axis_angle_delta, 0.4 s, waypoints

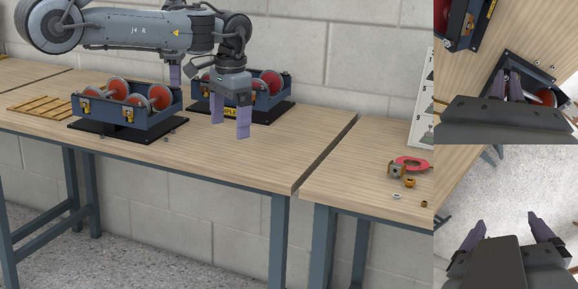R 160 -246 210, 0 0 -100, 0 -100 0, 94. L 328 342 132, 0 0 -100, -64 -77 0, 12. Base. Camera -439 -1191 638, 47 79 -39, 86 -52 0

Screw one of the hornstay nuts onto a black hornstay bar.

right position: 0.0 0.0 0.0
left position: -0.1 0.0 0.0; rotation: 0.00 0.00 -1.00 50.0; gripper: 0.9
base: 0.0 0.0 0.0
